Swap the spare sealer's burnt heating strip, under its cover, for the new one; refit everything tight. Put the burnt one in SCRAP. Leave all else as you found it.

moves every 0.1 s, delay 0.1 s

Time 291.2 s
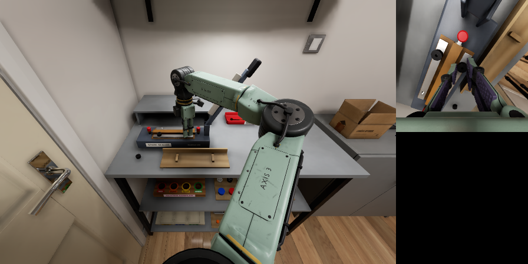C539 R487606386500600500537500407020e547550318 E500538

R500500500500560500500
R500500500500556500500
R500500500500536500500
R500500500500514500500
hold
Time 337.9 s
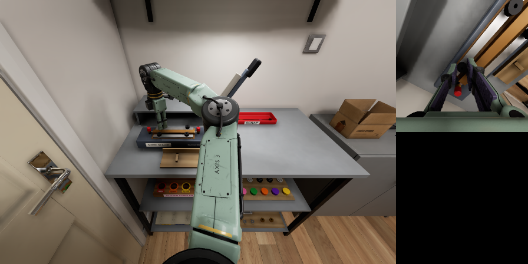C539 R454606401500600500542500409020e514555334 E500538

R500500500500538500500
R499500500
hold
hold
R499500500500514501500
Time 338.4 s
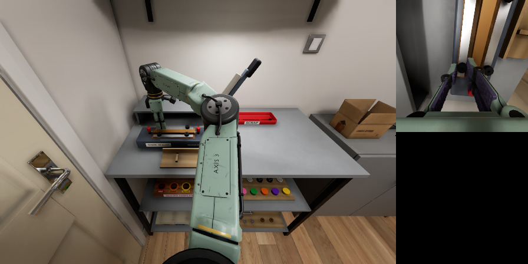C539 R455606401500600500510500401020e514554333 E500538

R499500500500525501500
R500500500500519500500
R500500500500508500500
hold
hold
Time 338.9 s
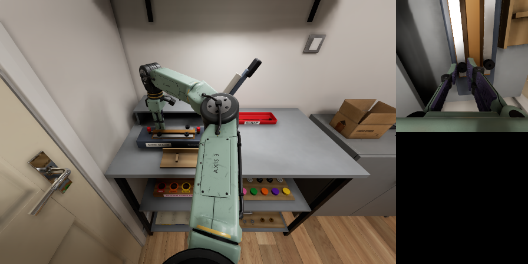C539 R455606401500600500486500401020e514553333 E500538

R500500500500501500511
hold
hold
hold
hold
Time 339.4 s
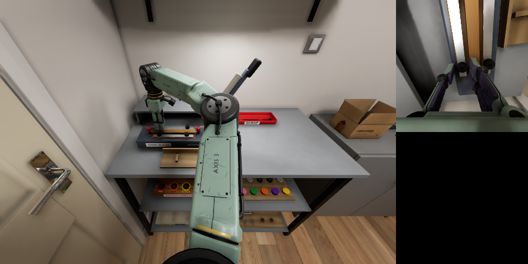C539 R455606401500600500485500401031e514553333 E500538

hold
R500495500500497500500
R500485499500492500500
R502474490500483500500
R505467477500472500500
R508467465500466500500
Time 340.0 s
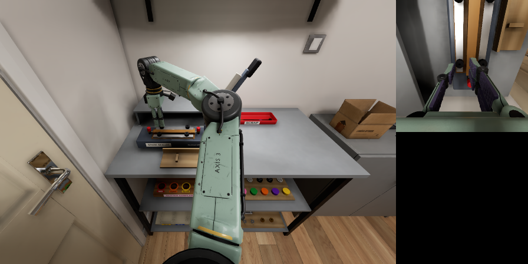C539 R455599398500600500504500400031e515550332 E500538

R509469458500463500500
R510471455499462500500
R509473456499463500500
R508477461499462499500
R507483470499463499500
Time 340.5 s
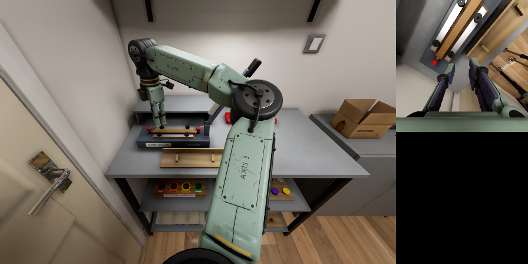C539 R459583376500600501566501425031e530541323 E500538

R504489481499471500500
R502496492499486500500
hold
hold
hold
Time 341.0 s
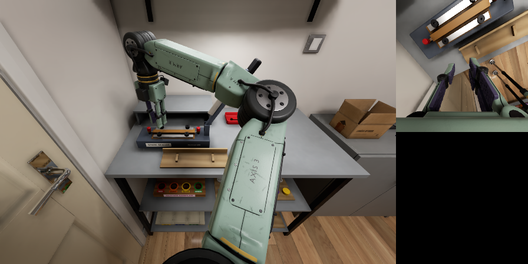C539 R461579369500600500587500451031e534541321 E500538

hold
hold
hold
hold
hold
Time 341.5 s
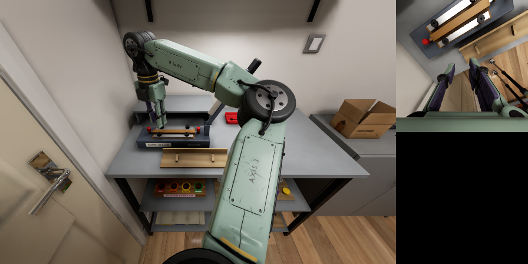C539 R461579369500600500587500451031e534541321 E500538

hold
hold
hold
hold
hold
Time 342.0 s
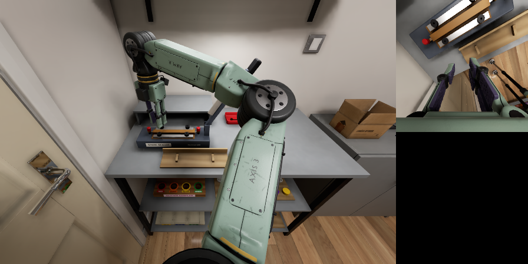C539 R461579369500600500587500451031e534541321 E500538

done
